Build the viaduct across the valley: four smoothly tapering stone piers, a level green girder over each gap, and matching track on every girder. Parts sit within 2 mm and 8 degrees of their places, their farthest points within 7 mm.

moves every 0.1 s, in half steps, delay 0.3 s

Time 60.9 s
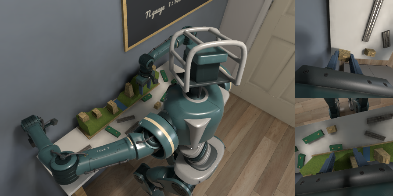C549 R505733461499600500435499424056e561669511 L386741377500600500562500422032e436672322

R550554494500498500500 L565450569500494500500e495474524
R533540497499498498500 L566458571500494500500e494476529
R515526498 L567466572e491476537
R504512500 L570470573501496497500e492474542
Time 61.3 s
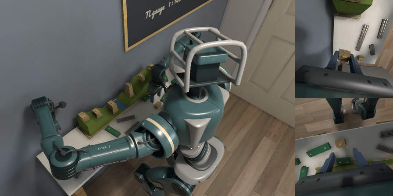C549 R518745459499600500436499423056e567673513 L397728389499600499566500425032e436668324

L571476572501494497500e493472548
L571480575500494500500
L572488577500494500500
L572502577
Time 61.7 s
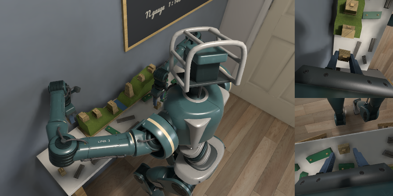C549 R522749458499600499436499423056e569677514 L412721404500600499569499427032e434662332

L569516571502496499500
L553536557502494499500
L536552539e497504543
L519548521500498500500e497506527
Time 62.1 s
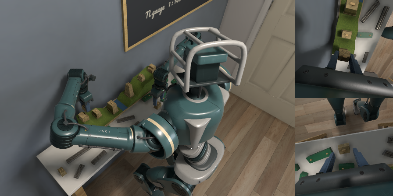C549 R522749458499600499436499423056e569677514 L428720421500600499571499430032e433657345

L508532507
L503514501
L499504498
hold
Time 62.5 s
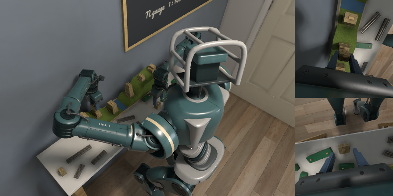C549 R522749458499600499436499423056e569677514 L435729429500600499573499432032e432658355

hold
L497506499500498500500
L497514499
L497516499
L500514500
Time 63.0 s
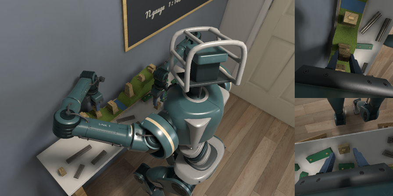C549 R522749458499600499436499423056e569677514 L435730428500600499573499432032e432659355

L500514500
L500514500
L499514498
L499516498
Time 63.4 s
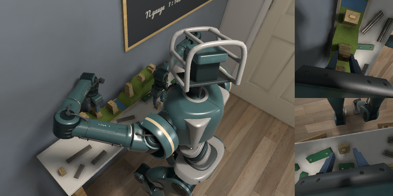C549 R522749458499600499436499423056e569677514 L435734428500600499574499432032e431660356

L499518498
hold
hold
R498512501 L499510498
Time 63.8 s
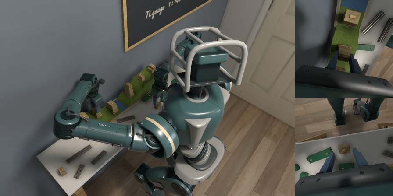C549 R522749458499600499436499423056e569676514 L435734428500600499574500432032e431661356

R498524501 L500502500500500500517
R498534501
R500538500 L498500501
R500530500
R500518500500498500460 L500496500
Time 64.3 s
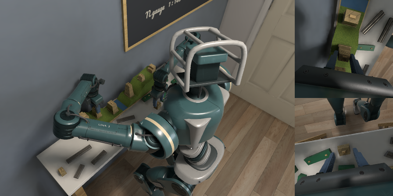C549 R521753458499600499436499423056e569678514 L435735428500600499574500433041e431661356

R500510500501500502460 L500488500
R500504500501500502460 L499476498
R500500500500500500460 L497456490
R500498500500500500490 L492442477500502500500
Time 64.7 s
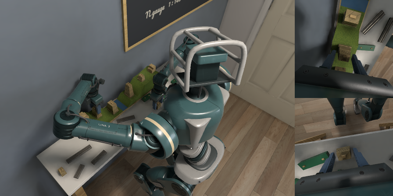C549 R521759458499600499437499423047e568682514 L435733428500600499574500432049e431660356

R500488500500500500490 L478448450
R497478499500496500490 L466464425500502500500e510494421
R485472497500486500500 L463486411
R472470495500478500500 L461504407500502500500
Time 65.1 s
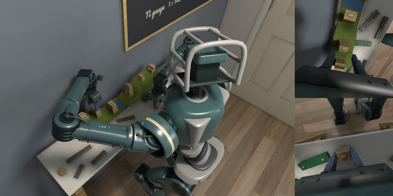C549 R521758458499600499437499423040e568682514 L433724425500600500573500432049e432658352

R457472493500470500500 L459516408
R447476491500466500500 L461522407498502501500
R441480490500464500500 L462526409
R441482490500464500500 L461530412499502498500
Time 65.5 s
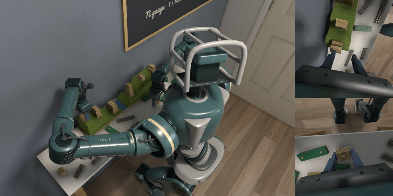C549 R517752458499600499447499415040e566679514 L425722405500600500572500431049e434660333

R441480490500464500500e455484482 L461532412499502498500
R442480492500464500500e456484479 L461534412498502501500
R442482492500464500500 L461536412
R441482490500464500500 L462538413500502500500
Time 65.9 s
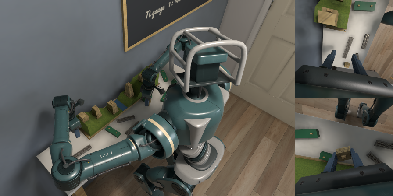C549 R503747455499600499475499403040e553675509 L415729383501600500571500430049e441672312

R439480491501464502500 L465546419
R439480491501464502500 L468554424500502500500
R442482492500464500500 L474560439498502501500
R442482492500464500500 L481558458
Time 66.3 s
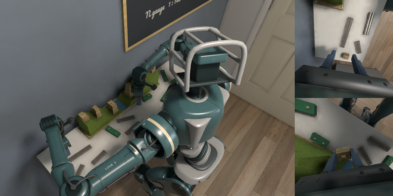C549 R490743453499600499503499400040e544674504 L407737364500600500570500429049e449680302

R442482492498464501500 L490546478
R441482490499464503500 L497530490
R441482490501464502500 L499514498500502500500
R441482490500464500500
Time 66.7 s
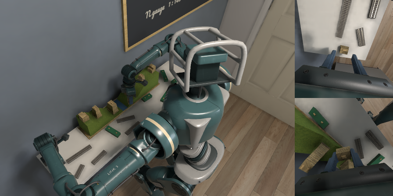C549 R477739451499600499530499405040e535674498 L402750354500600499569499428049e452682299

R441482490500464500500e464492461
R442484492501464502500
R447490491501466502500
R455500494501472502500
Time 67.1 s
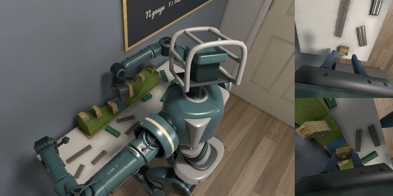C549 R464735449499600499555499417040e527673490 L402751353500600499569499427049e451683299

R472508495501480502500
R487510498500488500500
R496506500
hold
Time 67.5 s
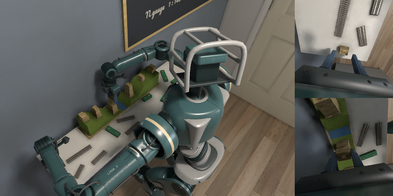C549 R454734448499600499571500429040e522674484 L402751353500600499569499427049e452683299

hold
R500508500
R500516500
R500518500
R500514500
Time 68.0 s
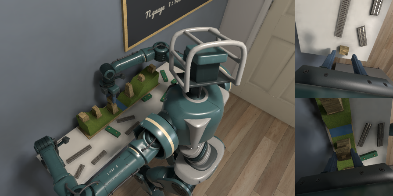C549 R453735448499600499573500432040e521675482 L402751353500600499569499427049e452683299

R502514499
R502514499
R502516499
R502520499
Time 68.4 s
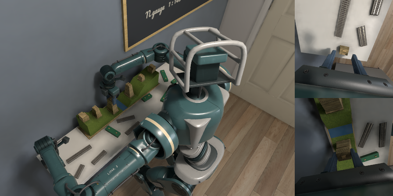C549 R453738448499600499573500432040e520677482 L402751353500600499569499427049e452683299

hold
hold
R500508500 L500512500
R500502500500500500517 L500524500
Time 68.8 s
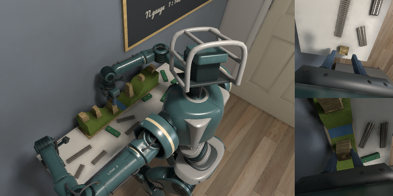C549 R453740447499600499573500431040e520678483 L403751353500600500569500427049e452683299

L498534501
R500500500 L500538500
L503530501
R499496498 L501518502500500500460
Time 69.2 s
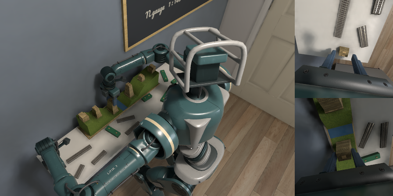C549 R453740447499600499573501431050e520678483 L403755353500600499569499427049e451683299

R500486500 L498508501500500500460
R503474501500498500500 L500504500500500500460
R515454510500492500500e513472515 L502500499500500500460
R530438520499486498485e525460527 L500498500
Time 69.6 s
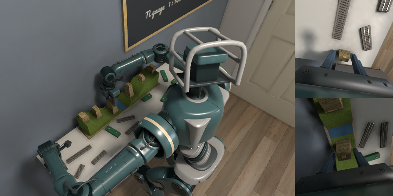C549 R453739447499600499573500431057e520678483 L403760354500600499569499427044e450682300

R552442539500482500500e548464551 L500488500
R572456553500480500500e566474566 L504478502
R583470561499478498500e577482569 L521466516500498500500
R586480561499478498500 L539458535
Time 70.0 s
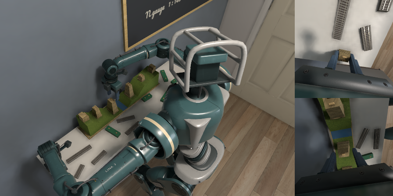C549 R458728450499600499578500437048e523672486 L403760353501600499569499427033e450682300

R588488565500478500500 L557458551
R587494568500480500500 L571464559500498500500
R585494569499480498500 L575466563
R583494568501478497500e593500537 L574466564
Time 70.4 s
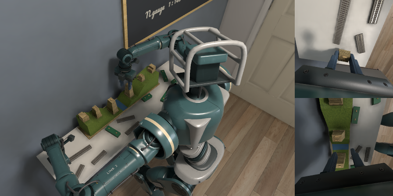C549 R479722466498600499588501453042e545668504 L410751360500600499569499428033e451682299

R580494572502478499500e595496529 L570466566
R578494575500480500500 L568466570502498499500
R574494577499480498500 L562466575
R573494578501478497500 L556466578499498498500
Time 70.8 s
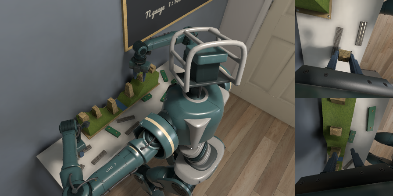C549 R497721481498600500595502468042e566668513 L427744375500600499570500429033e447680303

R570494582502478499500 L550466582
R568496586500480500500 L545466587500498500500
R565502585500480500500e577508493 L538468591
R564512583502478499500 L532468592502498499500e473458598
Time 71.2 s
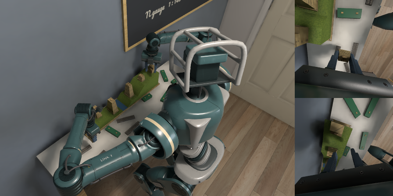C549 R513719498498600500599502483042e587671515 L439736392500600499571499430033e438673318

R559530579502478499500 L524468594
R553552573500478500500 L521468596
R542576557500478500500 L519472597500498500500
R530588540502478499500 L517476598
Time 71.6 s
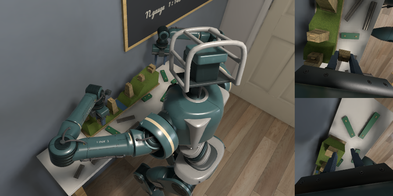C549 R527722517498600500600502499042e603674513 L447729412500600499572499431033e432664339

R519590526502480499500 L518482600
R510582513500484500500 L517492598503498501500e514488593
R503560505500490500500 L514514584e515496579
R501536502501492502500 L509530564
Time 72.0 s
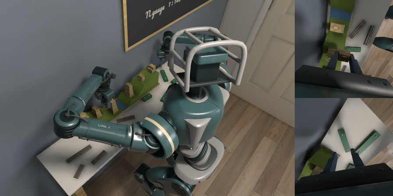C549 R534738526498600500599502514042e608679512 L450724431500600499573499432033e431661357

R500516500 L504534535
L503528512
L499514503
hold
